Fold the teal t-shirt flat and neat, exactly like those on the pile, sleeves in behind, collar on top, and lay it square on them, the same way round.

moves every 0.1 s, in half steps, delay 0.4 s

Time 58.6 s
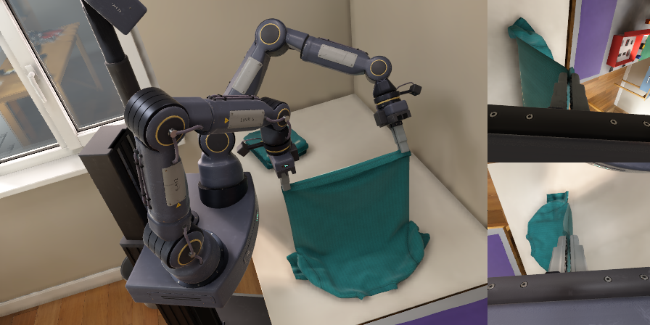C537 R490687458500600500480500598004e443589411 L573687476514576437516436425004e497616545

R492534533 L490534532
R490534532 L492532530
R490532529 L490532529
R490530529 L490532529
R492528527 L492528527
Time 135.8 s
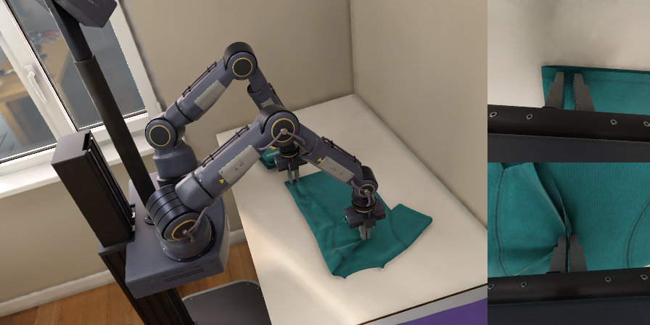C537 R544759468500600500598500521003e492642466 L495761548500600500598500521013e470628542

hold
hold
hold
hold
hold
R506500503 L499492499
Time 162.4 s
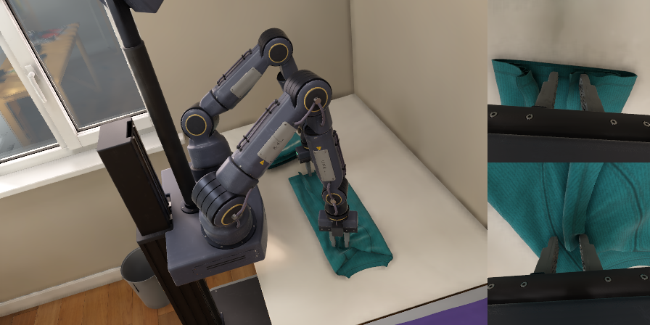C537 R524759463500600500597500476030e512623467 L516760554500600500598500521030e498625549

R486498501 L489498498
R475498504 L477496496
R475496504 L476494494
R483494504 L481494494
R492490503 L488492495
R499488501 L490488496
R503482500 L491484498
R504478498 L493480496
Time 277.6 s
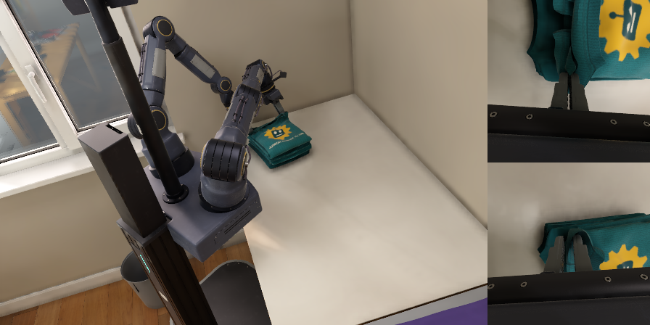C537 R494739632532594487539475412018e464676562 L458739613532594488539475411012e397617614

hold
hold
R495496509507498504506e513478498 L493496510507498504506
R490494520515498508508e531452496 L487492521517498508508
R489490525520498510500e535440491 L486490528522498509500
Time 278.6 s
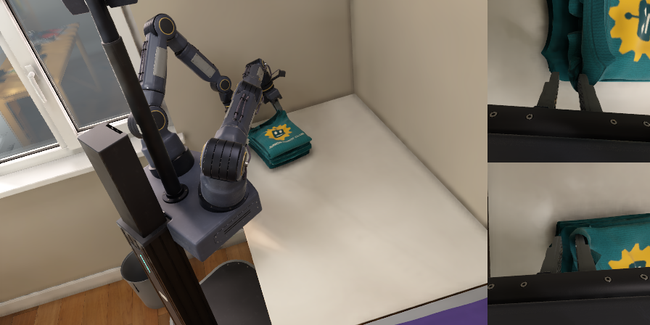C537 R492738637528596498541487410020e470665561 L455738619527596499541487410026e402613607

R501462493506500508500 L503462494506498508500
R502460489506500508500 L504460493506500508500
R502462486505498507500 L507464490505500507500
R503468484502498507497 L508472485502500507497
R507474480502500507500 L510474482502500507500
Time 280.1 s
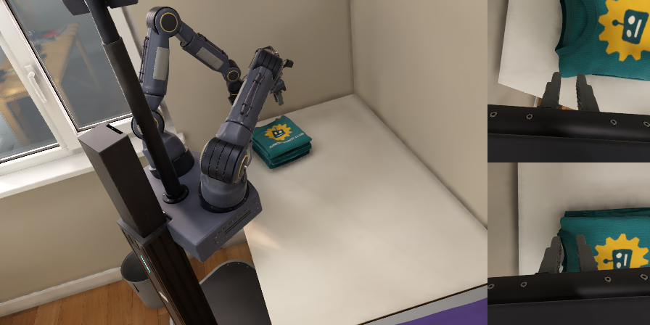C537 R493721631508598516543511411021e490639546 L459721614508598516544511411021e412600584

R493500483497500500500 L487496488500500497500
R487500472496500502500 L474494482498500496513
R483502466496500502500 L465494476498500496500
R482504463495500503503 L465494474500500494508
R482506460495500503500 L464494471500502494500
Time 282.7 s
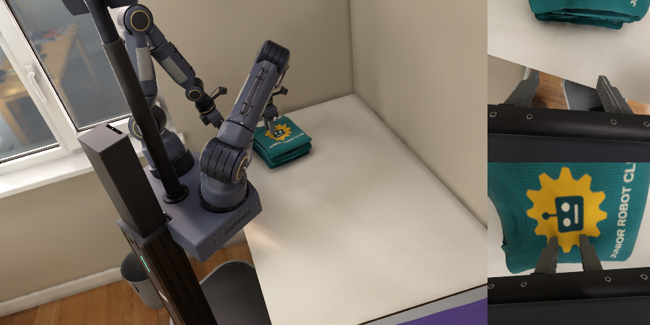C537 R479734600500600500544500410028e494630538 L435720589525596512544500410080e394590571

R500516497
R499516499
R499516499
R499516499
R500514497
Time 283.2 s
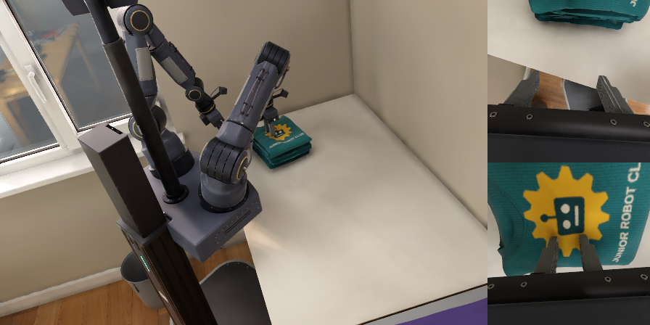C537 R479738600500600500544500410028e494632539 L436720589525596512544500410080e394590571

R500512497
hold
hold
hold
hold
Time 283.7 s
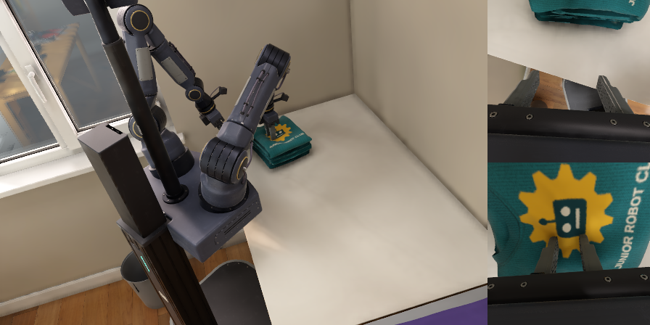C537 R479742600500600500544500410028e494634541 L435720589525596512544500410080e394590571

R500502497
R500504497
hold
R499502499
R499502499
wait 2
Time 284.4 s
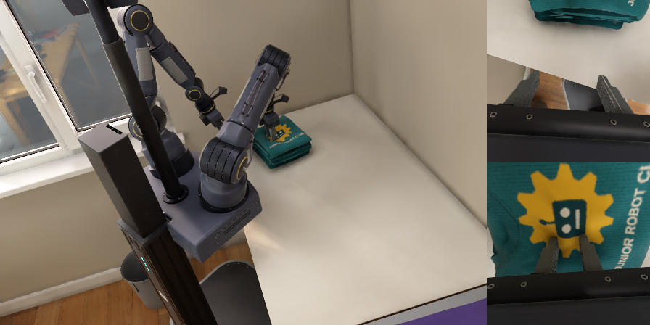C537 R479743600500600500544500410028e494635541 L435720589525596512544500410080e394590571

R500494497
R500486497
R499480499
R499478499
R499476499
R499476499
R497476497
R496476496
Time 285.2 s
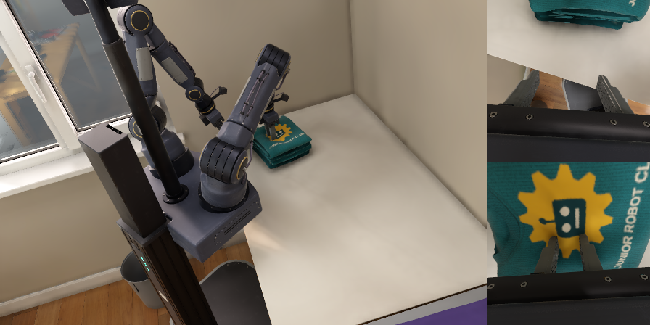C537 R479741600500600500544500410028e494633540 L436720589525596512544500410080e394590571

R494480495
R493482496
R496490496
hold
R500498497
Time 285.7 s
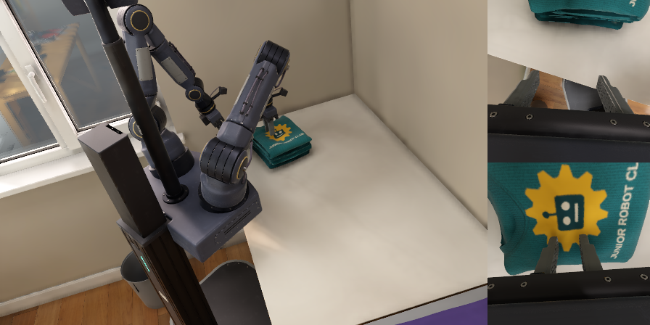C537 R479735600500600500544500410028e494629538 L435720589525596512544500410080e394590571

hold
R499498499
R492500500
R485502502
R482504502
R482506502
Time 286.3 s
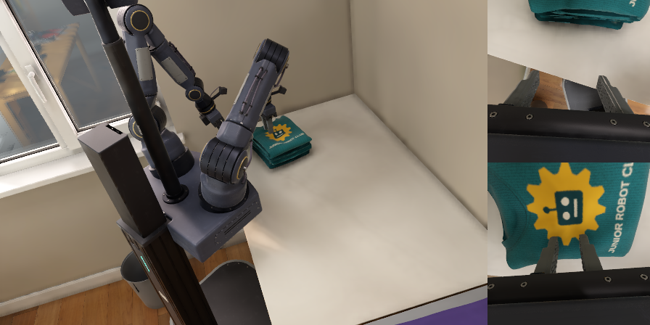C537 R478733599500600500544500410028e494628538 L436720589525596512544500410080e394590571

R485506502
R485508502
R489510501
R491512498
R496512499
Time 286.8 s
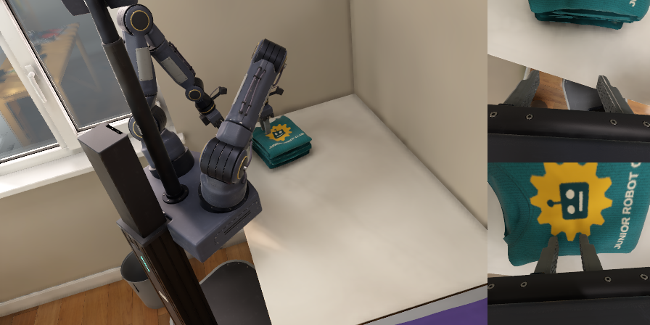C537 R474734600500600500544500410028e492629540 L435720589525596512544500410080e394590571

R496516499
R496518499
R497518497
R500516497
R500514497
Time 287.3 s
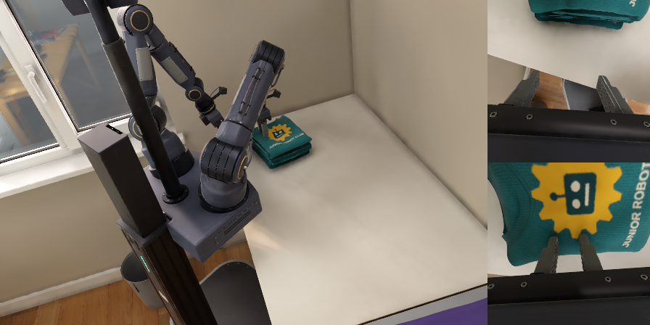C537 R472737601500600500544500410028e490631542 L435720589525596512544500410080e394590571

R499514499
R499512499
R501508499
hold
R500502497
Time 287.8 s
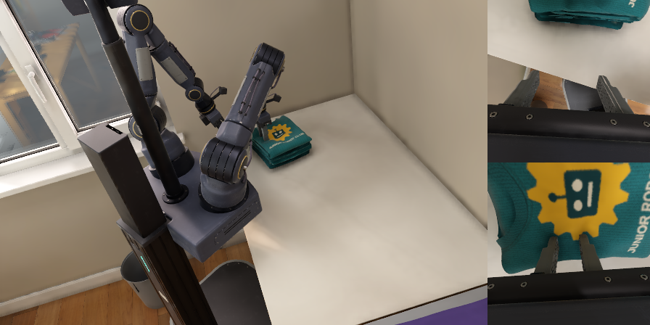C537 R471742601500600500544500410028e490634543 L435720589525596512544500410080e394590571

hold
R500500497
R500484497
R500468497
R500454497
R499450499500500500511
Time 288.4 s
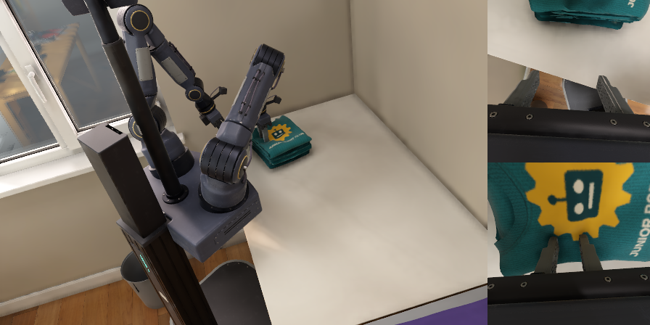C537 R472743601500600500544500410028e490634544 L435720589525596512544500410080e394590571

R500448497
R501448496500500500525
R505446491
R508444491500500500538
R511446488
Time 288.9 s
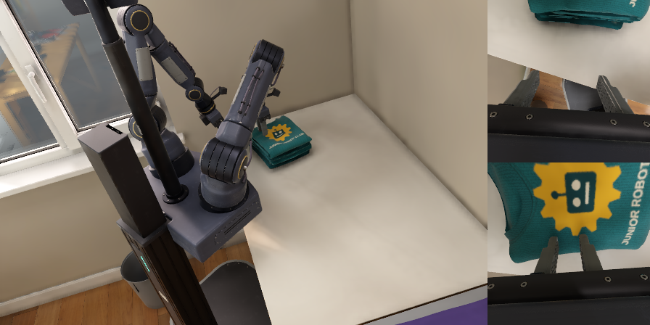C537 R472733601500600500544500410028e490628540 L435720589525596512544500410080e394590571

R513448485500502500522
R516448482
R517450481500500500512
R519452479
R520454481500500500509
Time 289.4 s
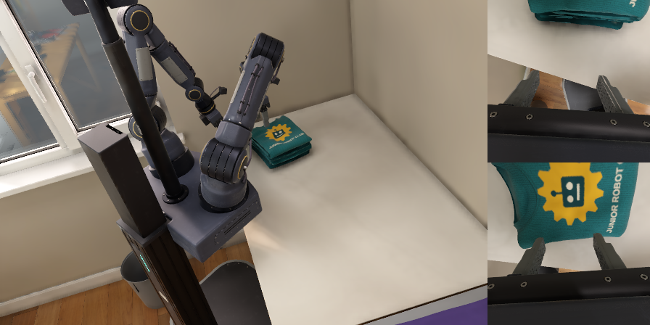C537 R474719598500600500543500410079e491620533 L435720589525596512544500410080e394590571

R520458481
R517464481
R511478485
hold
hold
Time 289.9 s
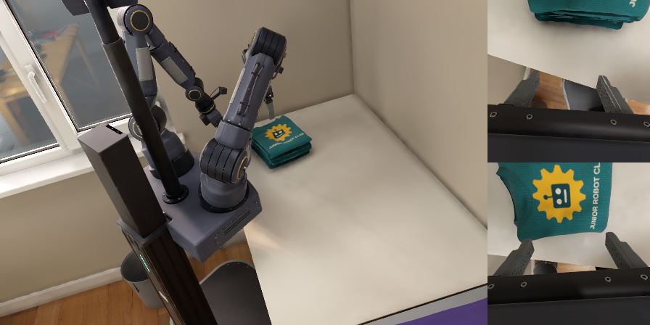C537 R479706594500600500543500410100e493614524 L436720589525596512544500410080e394590571

R500498500
R498498496 L500498497500500500504
R500494479 L498492496
R504490460500500500503 L495484493501500499507
R506486449 L495478490
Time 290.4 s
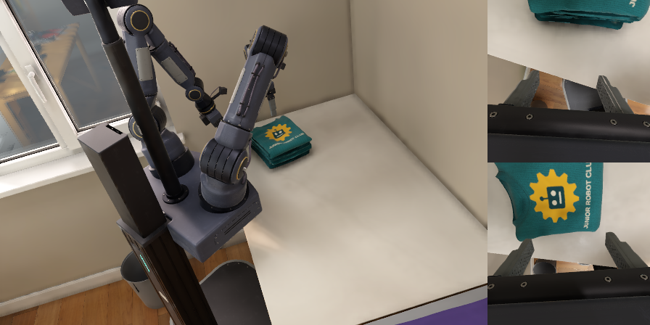C537 R481704592500600500543500410100e494613522 L436720589525596512544500410080e394590571

R504486445 L495476490501500499504
R504486442 L497474492
R504484439 L495474493500500500504
R505484437 L497474492
R505484435500500500504 L495474490501500499504
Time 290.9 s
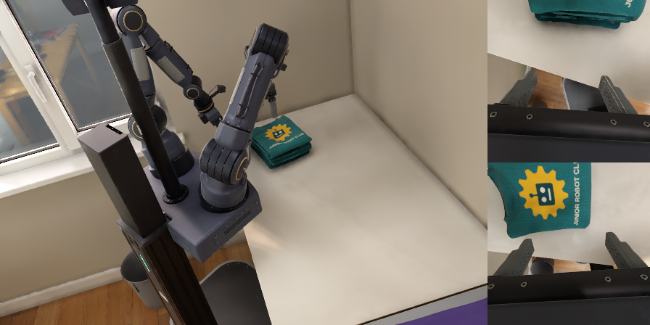C537 R482701583500600500543500410103e495608513 L435716587525596513543500410091e388589569

R505484435 L495472490
R505484435 L494472492500500497504
R505484437 L494474492
R505486440 L494476492500500500504
R504486442 L497476492
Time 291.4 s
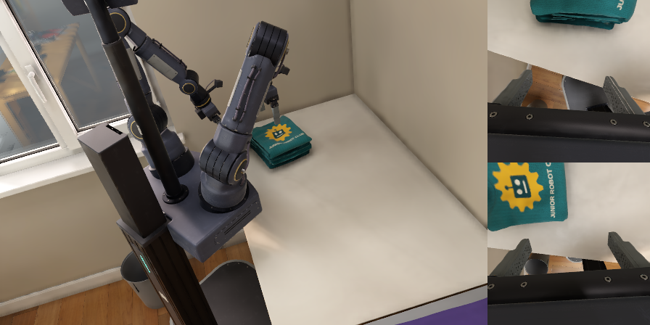C537 R483698566500600501543501410107e494601498 L434709586526596513543501410099e375588568

R504486445499500501503 L497476492501500499503
R504486447 L497476492
R503488455 L495480493
R501494472
R499498489499500499500 L499496499
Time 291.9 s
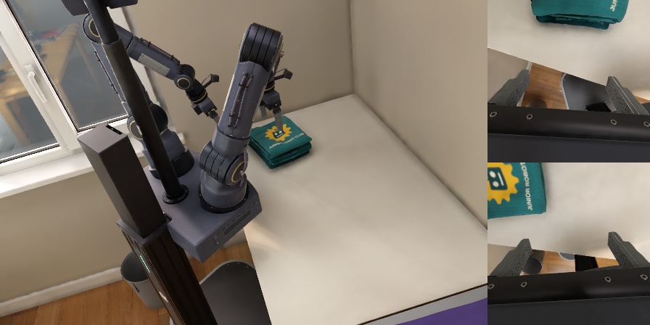C537 R485694551500600500543500410107e489596483 L433702584527595513543500410110e362591571

hold
hold
hold
hold
hold
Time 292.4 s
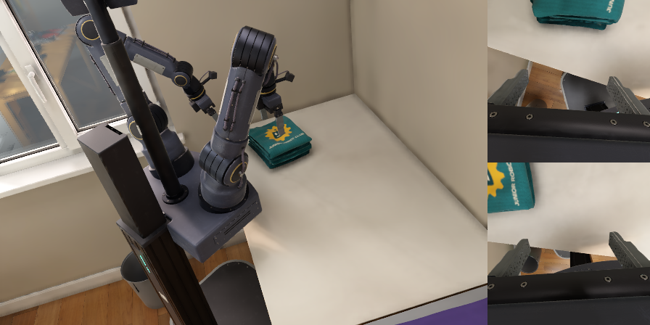C537 R486692545500600500543500410110e486595477 L433700583527595513543500410110e358592572

hold
hold
hold
hold
hold
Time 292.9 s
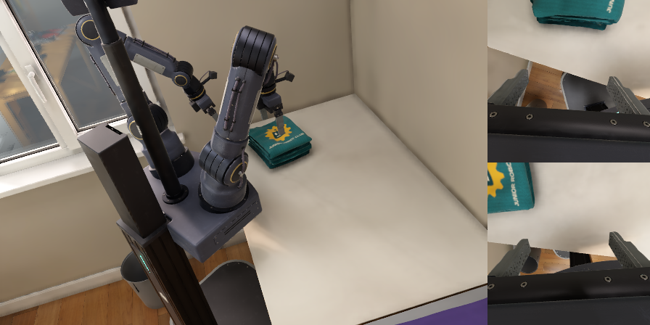C537 R486693545500600500543500410110e486595477 L433700583527595513543500410110e358592572

hold
hold
hold
hold
hold
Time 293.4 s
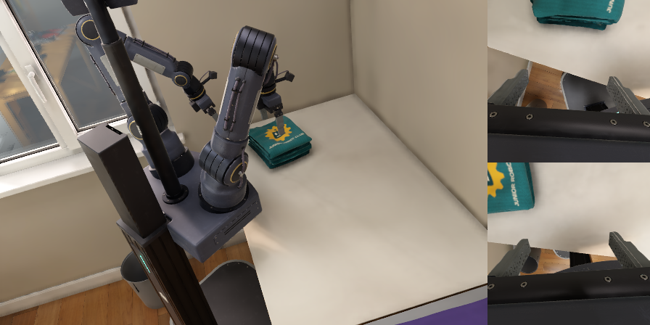C537 R486693545500600500543500410110e486595477 L433700583527595513543500410110e358592572

done
